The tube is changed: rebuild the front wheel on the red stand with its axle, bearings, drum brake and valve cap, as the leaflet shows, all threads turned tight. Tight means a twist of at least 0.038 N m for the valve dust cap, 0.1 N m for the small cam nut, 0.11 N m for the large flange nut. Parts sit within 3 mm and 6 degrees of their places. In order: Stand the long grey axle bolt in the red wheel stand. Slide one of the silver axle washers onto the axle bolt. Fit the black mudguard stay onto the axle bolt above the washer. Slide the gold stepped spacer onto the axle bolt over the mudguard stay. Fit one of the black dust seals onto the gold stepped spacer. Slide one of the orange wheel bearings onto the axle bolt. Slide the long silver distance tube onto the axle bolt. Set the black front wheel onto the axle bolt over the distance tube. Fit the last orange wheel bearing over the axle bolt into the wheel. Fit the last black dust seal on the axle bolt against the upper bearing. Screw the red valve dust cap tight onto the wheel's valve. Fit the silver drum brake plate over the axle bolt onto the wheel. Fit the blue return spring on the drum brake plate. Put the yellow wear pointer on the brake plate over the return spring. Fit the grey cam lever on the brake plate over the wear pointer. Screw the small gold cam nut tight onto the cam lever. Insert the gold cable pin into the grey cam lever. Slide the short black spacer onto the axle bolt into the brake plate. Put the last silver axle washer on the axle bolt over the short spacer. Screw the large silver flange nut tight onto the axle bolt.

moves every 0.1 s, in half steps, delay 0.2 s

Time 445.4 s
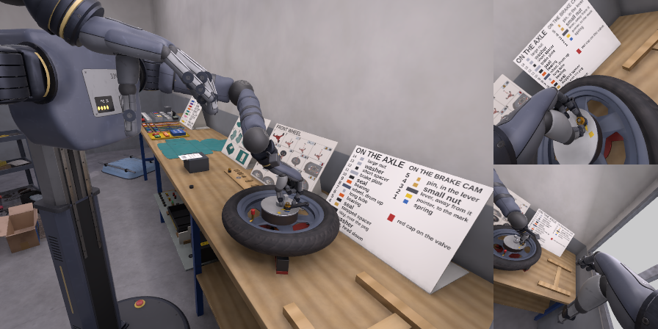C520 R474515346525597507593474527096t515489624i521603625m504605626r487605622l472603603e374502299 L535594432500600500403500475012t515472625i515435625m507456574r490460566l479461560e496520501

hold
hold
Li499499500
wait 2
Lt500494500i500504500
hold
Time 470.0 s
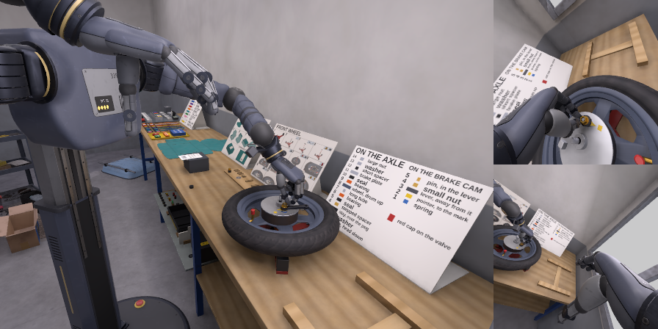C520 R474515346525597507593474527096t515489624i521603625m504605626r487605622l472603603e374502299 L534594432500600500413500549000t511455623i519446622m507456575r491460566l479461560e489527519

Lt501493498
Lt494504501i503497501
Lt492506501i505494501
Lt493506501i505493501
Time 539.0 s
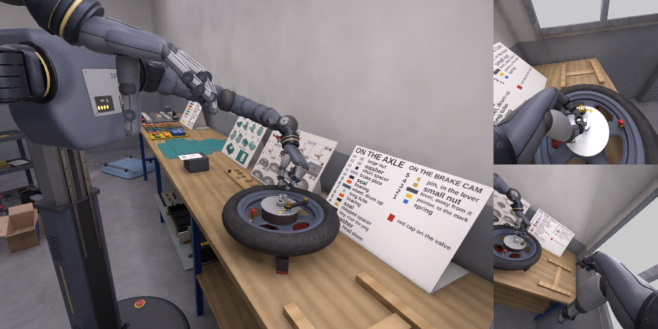C520 R474515346525597507593474527096t515489624i521603625m504605626r487605622l472603603e374502299 L533585444461587468437500577006t516468624i515437626m507455563r489457556l478458551e481530532

L488506490
L494506494
L498508498
L500510500
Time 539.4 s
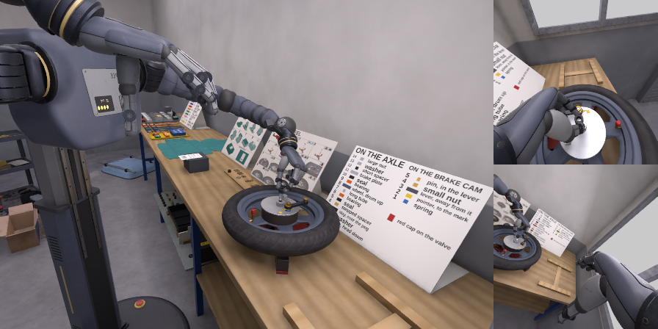C520 R474515346525597507593474527096t515489624i521603625m504605626r487605622l472603603e374502299 L531586442461587468437500578006t516468624i515438625m507455565r490458558l478459552e481530532

L500510500
L500512500
L500514500
L500516500
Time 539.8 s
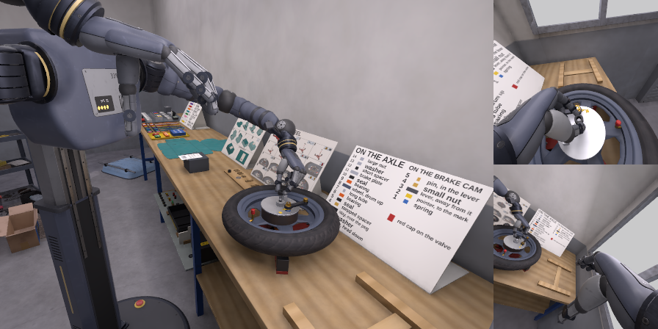C520 R474515346525597507593474527096t515489624i521603625m504605626r487605622l472603603e374502299 L531589441461587468437500577006t516468624i515438625m507455565r490458558l478459552e481531532

L500516500
L500516500
L500514500
L500508500
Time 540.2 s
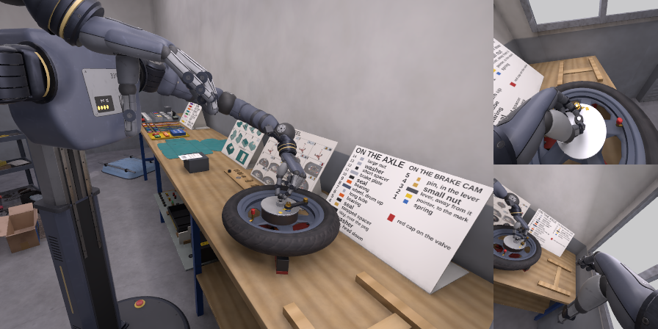C520 R474515346525597507593474527096t515489624i521603625m504605626r487605622l472603603e374502299 L531593441461587468437500578006t516468624i515438625m507455565r490458558l478459552e481533531

hold
L500500500
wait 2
Lt500497499i500503499
Lt500501500i500501500
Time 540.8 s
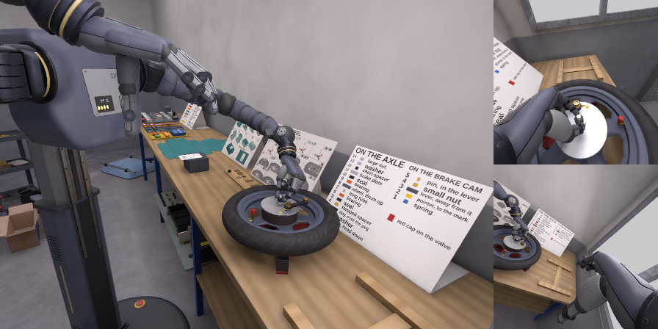C520 R474515346525597507593474527096t515489624i521603625m504605626r487605622l472603603e374502299 L531594441461587468437500577006t516468624i515438625m507455565r490458558l478459552e481534530

Lt500502500i500499500
Lt500503500i500497500
Lt500503500i500496500
Lt500505500i500496500m500500501r500500501l500500501
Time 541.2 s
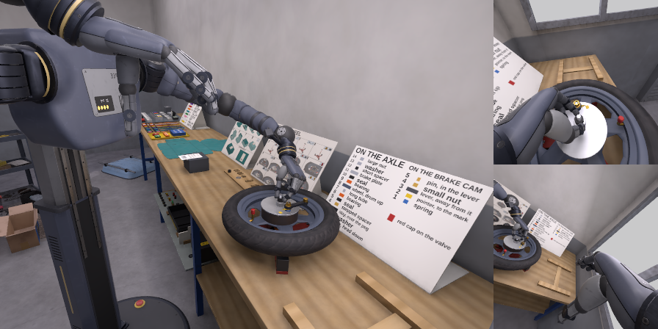C520 R474515346525597507593474527096t515489624i521603625m504605626r487605622l472603603e374502299 L531594441461587468437500577010t516470624i515436625m507455565r490458558l478459552e481534530

Lm500499503r500502503l501502503
Lm500501506r501503504
Lt499501500r501502504l501502503
Lr500500502l500500502
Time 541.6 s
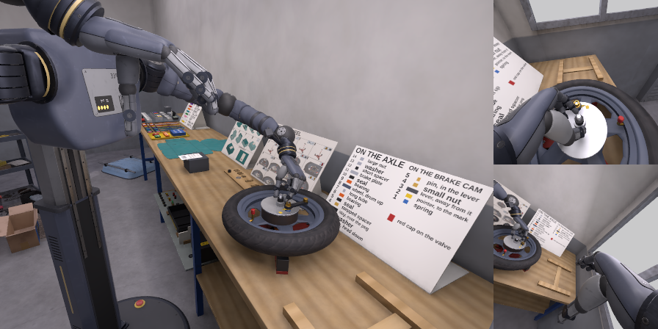C520 R474515346525597507593474527096t515489624i521603625m504605626r487605622l472603603e374502299 L531594441461587468437500577016t516475624i515432625m507455568r490460561l479461555e481534530

Lm500500502r500500502l500500502
Lm500500502r500500502l500500502
Lm500500502r500500502
L500490502m500500502r500500502l500500502
L502472504
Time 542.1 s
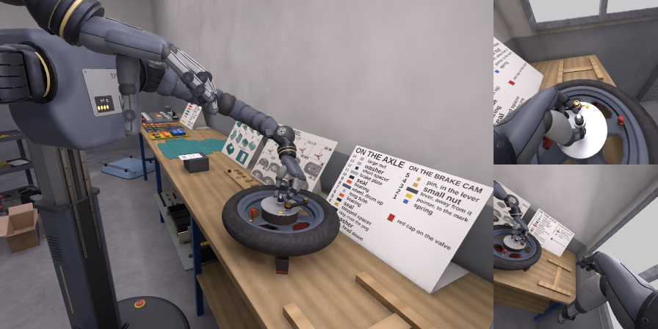C520 R474515346525597507593474527096t515489624i521603625m504605626r487605622l472603603e374502299 L531594441461587468437500577016t515475624i515432625m507456572r490460564l479461558e481534530

L502448506500502496500r500499501
L502428510498504492500
L488410508494510482500
L464396500490516472500
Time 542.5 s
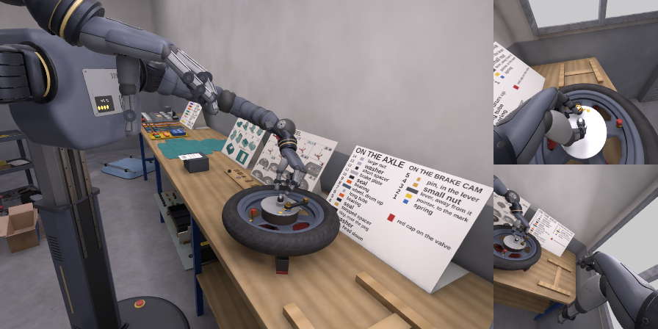C520 R474515346525597507593474527096t515489624i521603625m504605626r487605622l472603603e374502299 L531581443465588468439504579016t515475624i515432625m507456574r490460566l479461559e480529534

L448388496488518466500
L444384496486518464500
L444386496484516466500
L446386494482514470500
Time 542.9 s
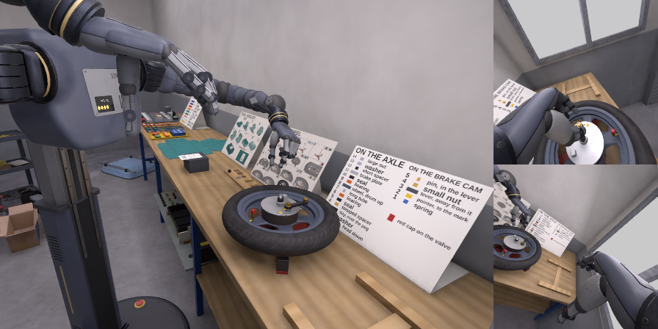C520 R474515346525597507593474527096t515489624i521603625m504605626r487605622l472603603e374502299 L521557442485592463453526585016t515475624i515432625m507456574r490460566l479461559e474520545

L448388494482514472500
L448388496482512472500
L448388496482510474500
L446388496480510478500
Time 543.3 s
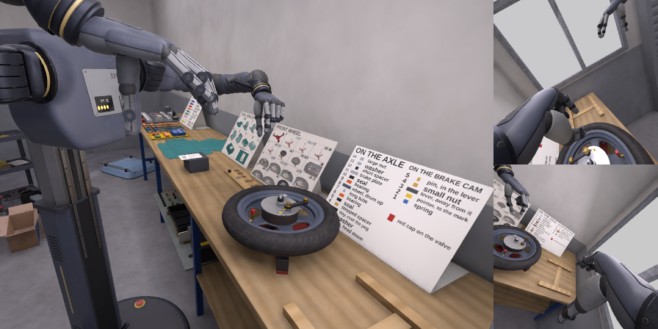C520 R474515346525597507593474527096t515489624i521603625m504605626r487605622l472603603e374502299 L511535441499589454467544584016t515475624i515432625m507456574r490460566l479461559e467513552

L450394496480508480500
L456404496482506482500
L464424496486506486500
L476446498490504492500
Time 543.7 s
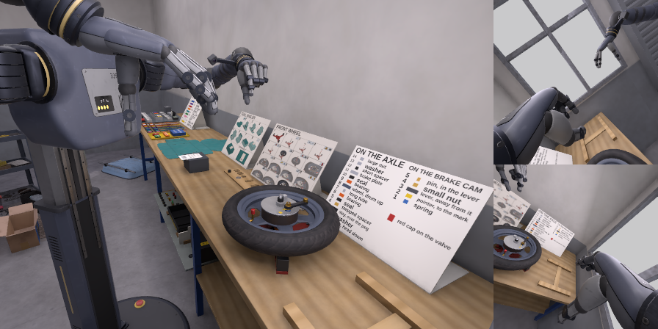C520 R474515346525597507593474527096t515489624i521603625m504605626r487605622l472603603e374502299 L501511439511580442481559578016t515475624i515432625m507456574r490460566l479461559e462508557

L486468498492502496500
hold
L500498500
L500500500
